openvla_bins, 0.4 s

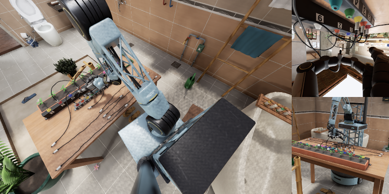R -502 -111 817, -97 12 19, 1 87 -49, 5, tips 0 -17 156, 30 94 176, 0 11 160, -30 94 176. Base. Camera 830, 0 -49 -87

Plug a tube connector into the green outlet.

120 161 170 128 128 128 0 128 126 130 128 127 128 128 130 130 128 128 129 128 128 128
